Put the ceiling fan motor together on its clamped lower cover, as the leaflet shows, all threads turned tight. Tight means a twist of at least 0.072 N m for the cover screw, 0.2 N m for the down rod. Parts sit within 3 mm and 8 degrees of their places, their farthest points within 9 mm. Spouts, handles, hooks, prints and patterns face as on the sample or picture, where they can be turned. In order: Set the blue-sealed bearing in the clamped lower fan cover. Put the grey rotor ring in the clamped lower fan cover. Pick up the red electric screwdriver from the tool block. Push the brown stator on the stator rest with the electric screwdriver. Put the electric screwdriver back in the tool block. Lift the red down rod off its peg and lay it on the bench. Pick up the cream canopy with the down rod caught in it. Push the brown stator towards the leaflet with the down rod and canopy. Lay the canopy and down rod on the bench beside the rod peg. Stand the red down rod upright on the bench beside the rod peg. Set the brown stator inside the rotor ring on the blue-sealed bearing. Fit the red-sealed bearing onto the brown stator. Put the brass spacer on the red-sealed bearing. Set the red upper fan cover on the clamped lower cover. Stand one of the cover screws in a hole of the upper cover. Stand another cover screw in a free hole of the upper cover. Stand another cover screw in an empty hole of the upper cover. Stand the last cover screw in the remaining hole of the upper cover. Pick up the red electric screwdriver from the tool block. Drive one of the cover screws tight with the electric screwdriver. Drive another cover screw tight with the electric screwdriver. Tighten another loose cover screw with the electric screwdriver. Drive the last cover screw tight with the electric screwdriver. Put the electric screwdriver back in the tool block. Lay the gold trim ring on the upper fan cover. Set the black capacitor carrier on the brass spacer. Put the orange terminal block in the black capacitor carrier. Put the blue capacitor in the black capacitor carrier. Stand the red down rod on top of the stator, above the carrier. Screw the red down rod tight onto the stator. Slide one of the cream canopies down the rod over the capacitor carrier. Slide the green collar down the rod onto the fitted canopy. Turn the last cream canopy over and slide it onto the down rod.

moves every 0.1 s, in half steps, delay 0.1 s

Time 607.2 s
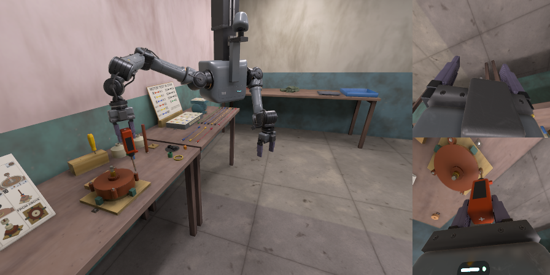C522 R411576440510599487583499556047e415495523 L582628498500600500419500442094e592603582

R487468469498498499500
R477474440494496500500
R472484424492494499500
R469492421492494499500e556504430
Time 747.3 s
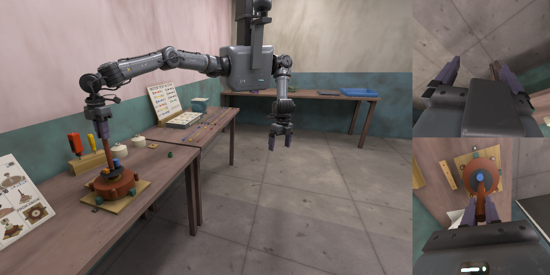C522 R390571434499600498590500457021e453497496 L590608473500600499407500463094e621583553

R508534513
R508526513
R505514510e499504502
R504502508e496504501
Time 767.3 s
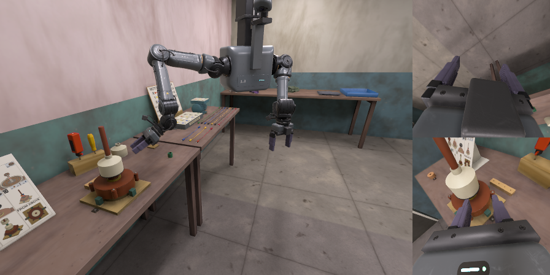C522 R409600463424551459453501588052e436494519 L591608473500600500407500463094e621583553

R543542589506508489500
R543542589506508489500
R543542589506506487500
R543542589508506488500
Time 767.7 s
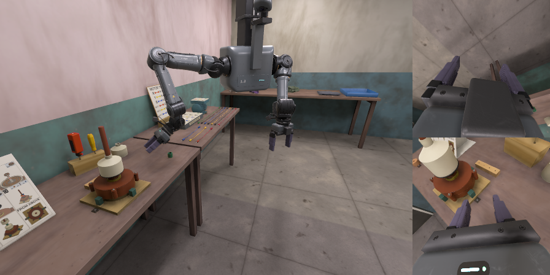C522 R419609483428560465457501590052e435498521 L591608473500600500407500463094e621583553

R543540589508506488500
R545540590506506487500
R543542589506506489500
R543542589507506490500
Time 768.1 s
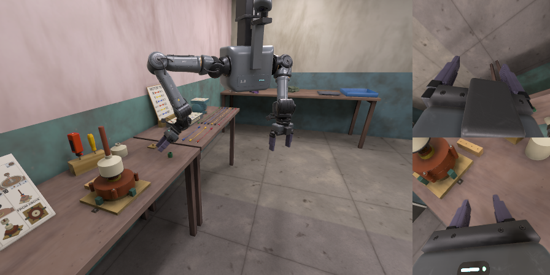C522 R429618503432567471462501592052e433505524 L591608473500600500407500463094e621583553

R545540590506506487500
R538540577506506489500
R523536552504506493500
R514530528
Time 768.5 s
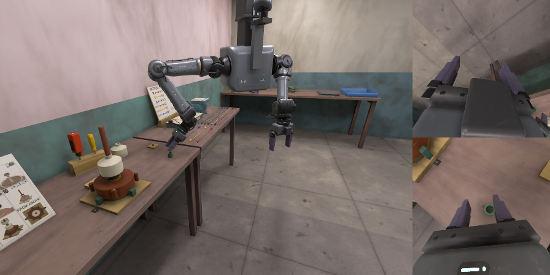C522 R437627519436574477466499594052e431513527 L591608474500600500407500463094e621583553

R507518511
R503508505
R499502502501500498500
hold
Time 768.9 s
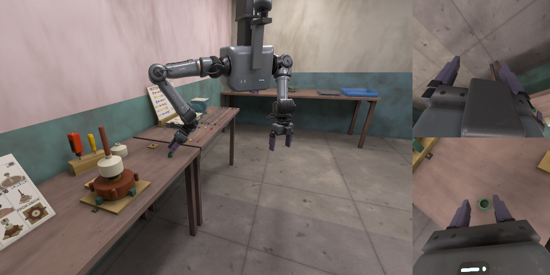C522 R438629521437574478466500594052e431515528 L591608473500600500407500463094e621583553

hold
hold
R501510503
R499520504
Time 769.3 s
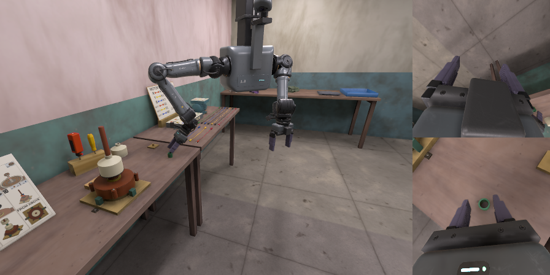C522 R438630521437574478466500594052e431515528 L591608473500600500407500463094e621583553

R492528504
R487532500
R486528498
R487518496
